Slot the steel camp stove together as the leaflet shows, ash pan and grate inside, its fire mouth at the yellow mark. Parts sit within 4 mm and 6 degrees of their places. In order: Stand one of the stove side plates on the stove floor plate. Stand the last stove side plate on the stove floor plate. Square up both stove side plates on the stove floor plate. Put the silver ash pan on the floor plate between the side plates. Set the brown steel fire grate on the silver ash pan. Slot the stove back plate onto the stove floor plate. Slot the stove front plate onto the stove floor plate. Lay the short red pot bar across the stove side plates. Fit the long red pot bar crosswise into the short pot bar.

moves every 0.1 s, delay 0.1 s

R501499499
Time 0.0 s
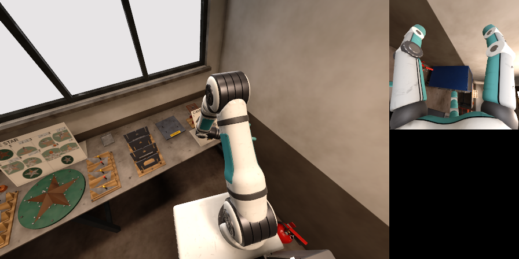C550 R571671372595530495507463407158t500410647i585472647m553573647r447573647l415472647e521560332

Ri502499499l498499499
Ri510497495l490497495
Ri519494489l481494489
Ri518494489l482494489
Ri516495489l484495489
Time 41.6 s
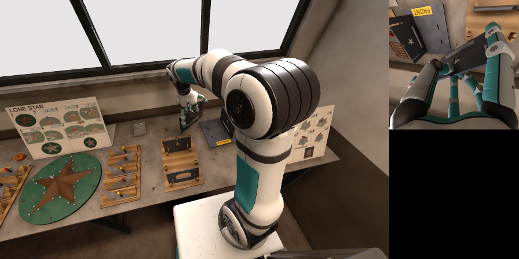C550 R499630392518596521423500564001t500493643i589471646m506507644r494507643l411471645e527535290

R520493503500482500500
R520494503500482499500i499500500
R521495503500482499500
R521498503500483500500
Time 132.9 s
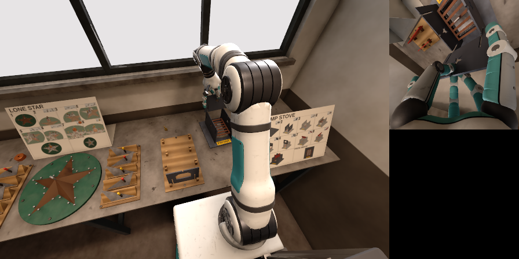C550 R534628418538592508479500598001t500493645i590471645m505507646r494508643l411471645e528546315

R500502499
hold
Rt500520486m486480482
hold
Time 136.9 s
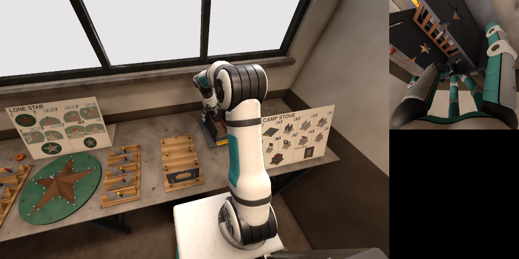C550 R534657418539592508479500598001t500493645i590471645m505507646r494508643l411471645e526552324

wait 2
R502501499t500510494m492489492r505493496
Rt500499500m500499500r500499500
Rm500501500r500501500
Rm500501500r500501500
Rt500500499m500501499r500501499
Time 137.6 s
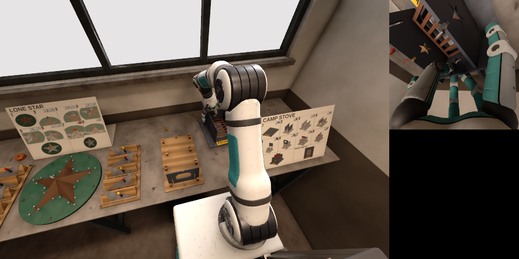C550 R534658418539592508479500598004t500491646i590471645m506508647r493509644l411471645e526552324

Rt500499499r499501499
Rt500495500i502500499m502504499r497503500l498500499
Rt500489500i512496493m505507499r495506501l488496494
Rt500491501i513496492m505507500r496506503l484495491
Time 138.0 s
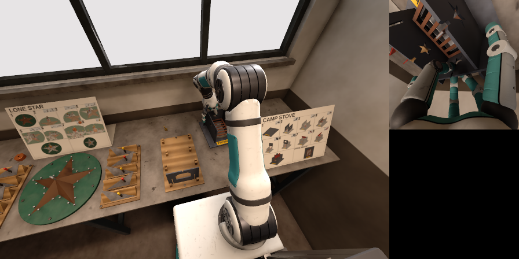C550 R534658418539592508479500598009t500488646i590471645m507510646r491511643l410471645e526552324

Rt500495501i513496492m503504501l485495490
R500494499i512496492l489496492
R498486499i509497493l491497492
R495479496t500498500i507497494m501501500r499501500
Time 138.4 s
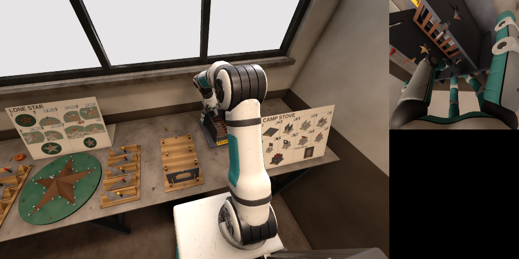C550 R534656418539592508479500598023t500481647i607466635m511516647r488516646l392465634e526551323

R493474492i505498496r500501500
R489474481l498499498
R483478467m501501500
R479483458
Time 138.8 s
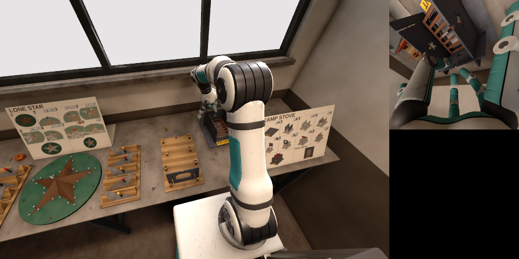C550 R529646412538592508479500598025t500479647i612463630m512516647r488517646l388463630e525545314

R478487454
R478491453
R479493452499500501500
R479494452499500502500
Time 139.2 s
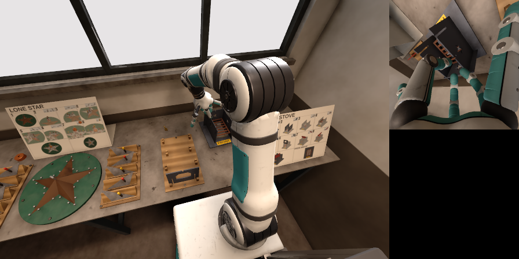C550 R519641392539592509479500598026t500479647i611464631m512517647r488517646l388463629e525538298

R479495451499500502500
R479497451498500502500
R479497451498501503500
R479498451499501504500
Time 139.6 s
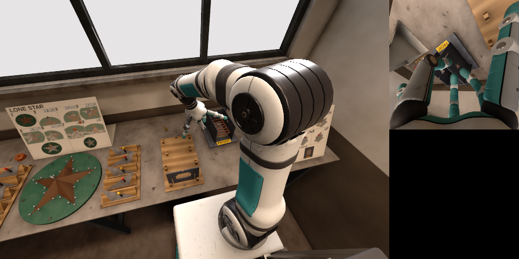C550 R508639371536593508478500598026t500479647i611464631m512517647r488517646l388463629e528534284

R479499451499500504500
R479499451498500504500
R480500451498500503500
R479501451498500503500
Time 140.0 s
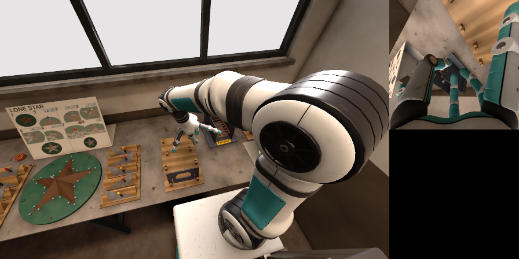C550 R498639350531595507479500598026t500479647i611464631m512517647r488517646l388463629e534532272

R479502452498500503500
R480504453
R482505455499501502500
R486507464499501502500
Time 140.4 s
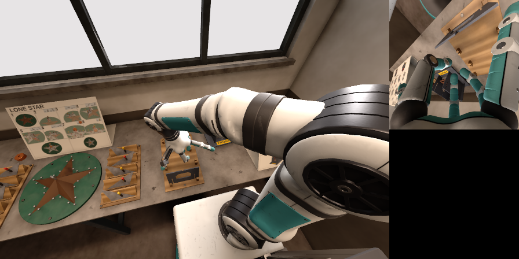C550 R488641329529595507478500598026t500479647i611464631m512517647r488517646l388463629e539532267

R491510477
R496509489
R499504496499500501500
hold
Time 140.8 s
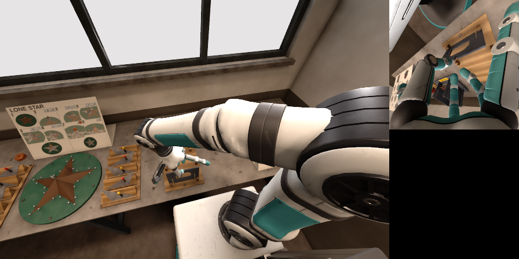C550 R484644320528596506479500598026t500479647i611464631m512517647r488517646l388463629e540532267

hold
hold
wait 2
R501500501
hold
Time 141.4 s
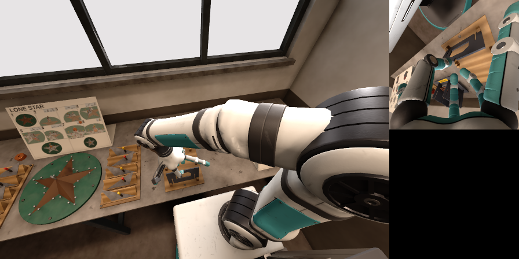C550 R484644320527596506479500598026t500479647i611464631m512517647r488517646l388463629e539532267

hold
hold
R501506500t500503500m498497500r501498500
R502513500t500502499m499498499r500499500
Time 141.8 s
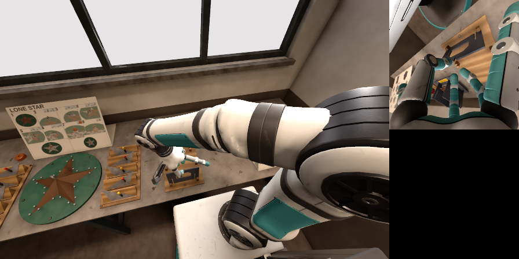C550 R484645320527596506479500598025t500480647i611464631m512517647r488517646l388463629e539532268

R503516500500501500500t500510495i500501500m495493496r505493496l503501503
R503516500t500502500i502500498m499498500r501499500l499500500
R503514500t500502499i502499498m499498499r501498499l500501500
R503512500t500508496i500499499m495493496r505494496l503501503
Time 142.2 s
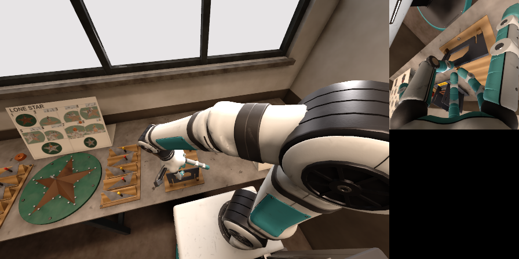C550 R485653320527596505480500598016t500485645i610465632m510513645r490514645l388464630e535532270

R502511500t500498501i503499497m500501501r500500501l499500499
R502509500t500501500i502500498m499499500r501499500l500499500
R502505501t500506497i501500499m496495497r504495497l503501503
Rt500497502i504499496m502503502r499502502l499500499
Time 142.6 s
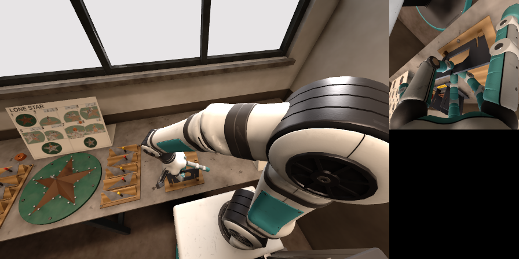C550 R486657320527596505480500598009t500488643i609465633m507510644r492511644l389464630e533532272

Rt500501500i503499497m499499500r501499500l500501500
Rt500492504i505498495m503505503r497504503l498499498
Rr500500502l497499497
Rr501499502
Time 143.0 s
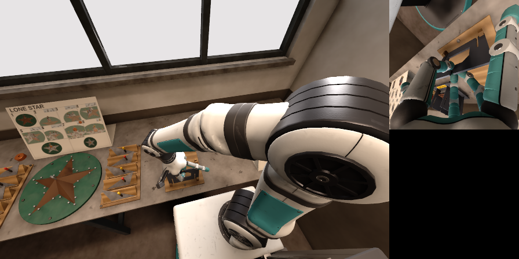C550 R486657320527596505480500598014t500484646i609465633m509512646r491512646l390464631e533532272

Rr502497501
Rr503496500
Rr503495499
Rr503495499
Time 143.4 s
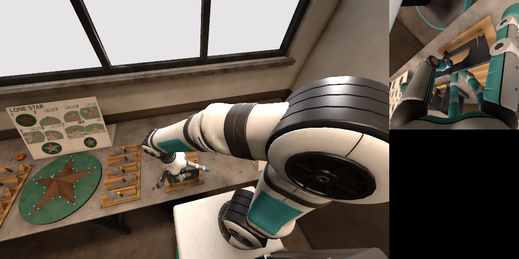C550 R486657320527596505480500598014t500482646i609464632m510513646r494509647l389464631e533532272

Rr504495501
Rr504495502
Rt500506498i503499497m497496498r503496498l498499498
Rt500515492i500500499m492489493r507490489l501500500
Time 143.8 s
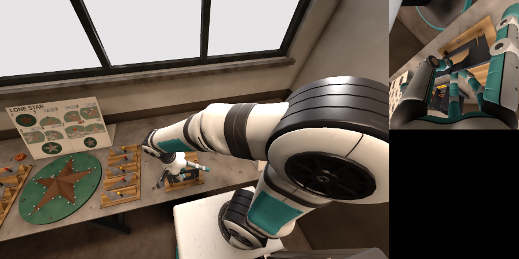C550 R486657320527596505480500598009t500483646i609464632m510513646r497504649l389464631e533532272

Rt500502500i503499497m499498500r501499500l498499498
Rt500497502m499499502r499501502
Rt500496502m499499502r499501502
Rm497496500
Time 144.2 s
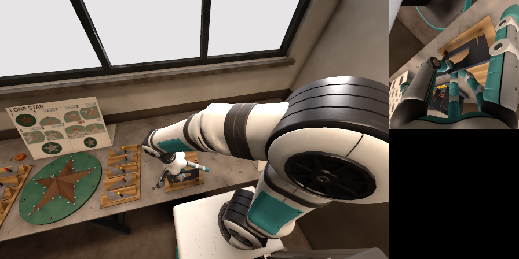C550 R486657320527596505480500598007t500484647i609465633m509511647r497503648l389464631e533532272

Rm496495499
Rm496495499
Rm495494501
Rt500502500m494493501r502500500
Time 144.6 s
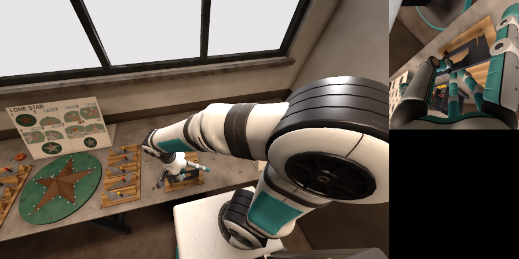C550 R486657320527596505480500598006t500483647i609464632m507509649r495503648l389464630e533532272

Rt500512494i502499498m492490492r509491495l501500500
Rt500502500i503499497m496496498r503499501l499500499
Rt500503498m494494496r505499498
Rt500512493i501500499m488488492r510491491l499500499
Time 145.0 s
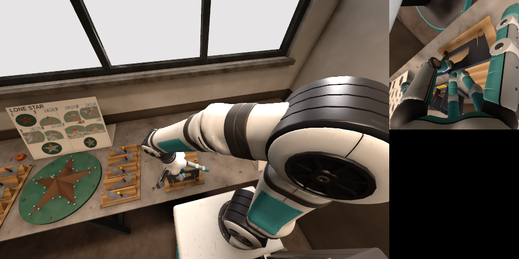C550 R486657320527596505480500598003t500485647i609464632m507506650r495503650l391464632e533532272

Rt500521486i498501502m482479484r516483483l502501502
Rt500524484i495502504m481479482r517481481l505502504
Rt500522485i494502504l506502505
Ri495502504l506502504
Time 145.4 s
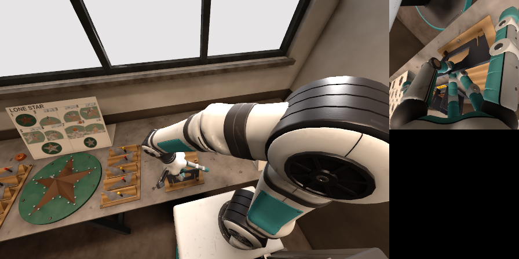C550 R486657320527596506480500598000t500488645i604466637m505502649r495502649l395466636e533532272

R501495499i494502504m482480482r518481482l506502504
R501491499i494502504
R501487500l506502504
R501484500i495501503l506502504
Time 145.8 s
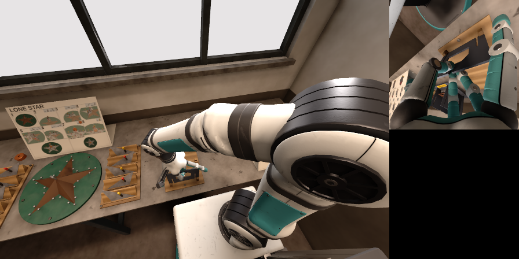C550 R486654320527596506480500598000t500488645i598468641m505502649r495502649l401468640e535532270

R500481500i495501503
R500481500
R501488500t500520486l501500500
hold
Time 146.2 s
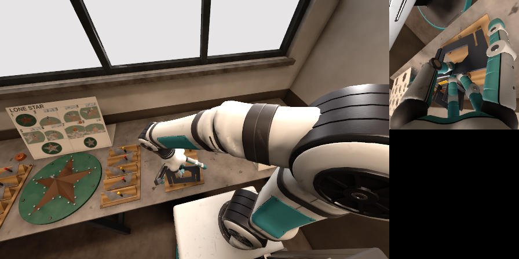C550 R486648320527596506480500598000t500489644i593469644m505503649r494502649l406470644e538532268

Rr518481482
Rl502501501
R501498500l503501501
R504492504
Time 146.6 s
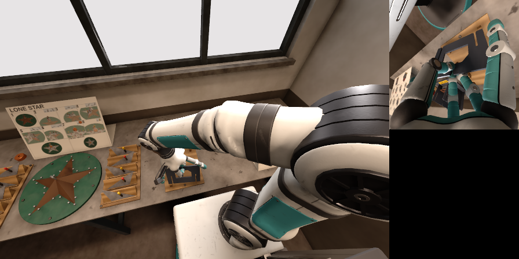C550 R486648320527596505480500598000t500489644i593469644m505503649r494502649l408470644e538532268

R509485510500499500500l503501501
R518481520501498500500
R526480529
R530480535502498501500
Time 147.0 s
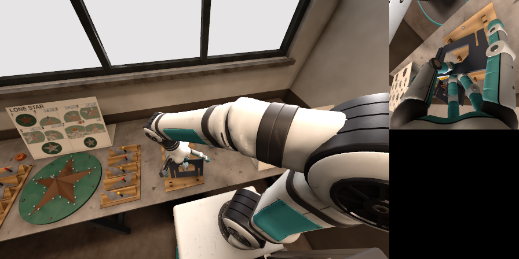C550 R493641329527596507478499598000t500489644i593469644m505503649r494502649l410471645e542532264

R532480537503497501500
R533481538503496500500
R532482539504495500500
R533483539504495500500
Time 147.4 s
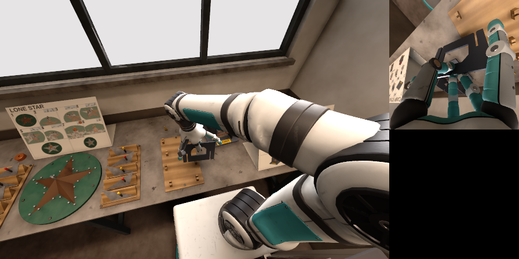C550 R507633346524596512472495596000t500489644i593469644m505503649r494502649l411471645e543533259

R534483538504495500500
R533484538504495500500
R533485539504495500500
R533486540504496501500
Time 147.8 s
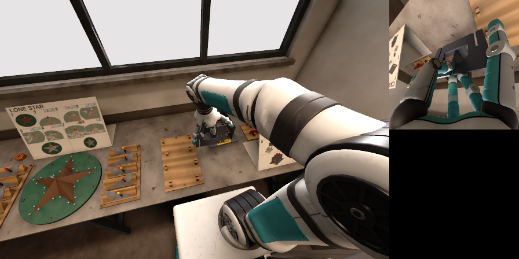C550 R522627362522596519465490593000t500489644i593469644m505503649r494502649l411471645e539532260

R534486540504496501500
R534487539503497500500
R532490538503498500500t500519487
R526496531502498500500
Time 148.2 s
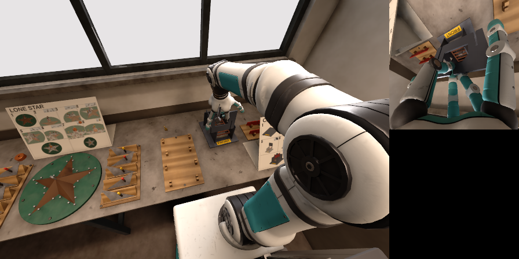C550 R536622380520595523462486591000t500489644i593469644m505503649r494502649l411471645e536532268

R519501522
R510506512
R503508503
R500505499
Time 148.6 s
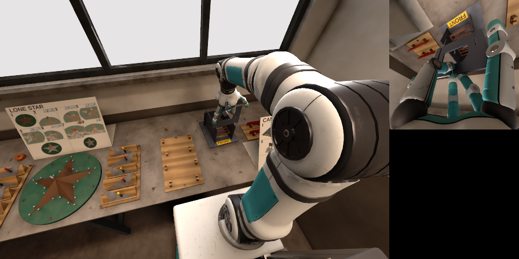C550 R542625386520595524461485591000t500489645i593469644m505503649r494502649l411471645e536532274

hold
R501498499501500500500
R501498499
hold
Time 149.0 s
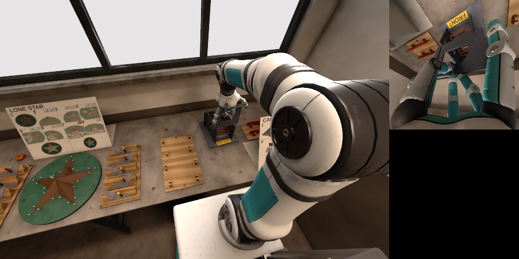C550 R542625386520595525461484591000t500489645i593469644m505503649r494502649l411471645e536532274

hold
hold
R501498498
hold
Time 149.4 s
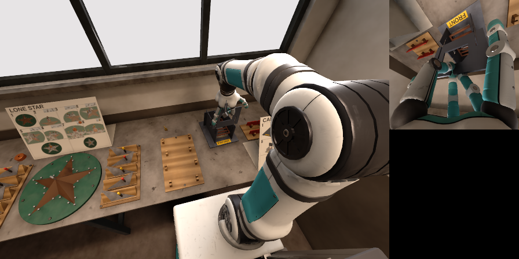C550 R542625386520595525461484591000t500489644i593469644m505503649r494502649l411471645e536532274

hold
hold
R502498499500499500500
R502498499501499500500
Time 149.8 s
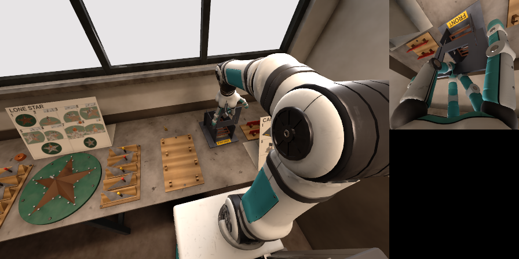C550 R542625386520595525460484590000t500489645i593469644m505503649r494502649l411471645e536532274

R503498500
R503498500502499501500
R503498500
hold
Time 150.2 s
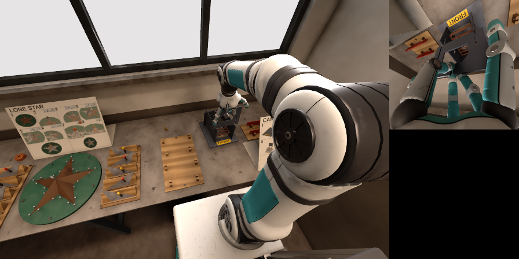C550 R543625386519594528459482589000t500489645i593469644m505503649r494502649l411471645e536532273

hold
R501498499
hold
hold
